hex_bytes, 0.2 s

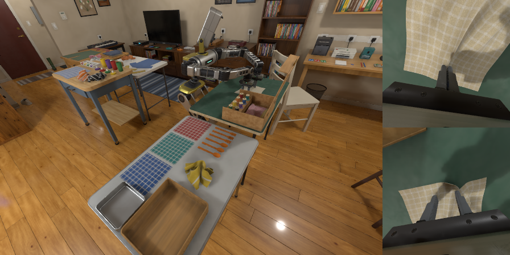R 446 713 1328, 0 100 0, -78 0 63, 42. L 568 714 1447, 0 100 0, -84 0 55, 2. Base. Camera 728, -4 63 77, 100 7 0

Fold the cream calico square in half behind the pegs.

8078028037F97F7800AF4800800800800800800F64800800800
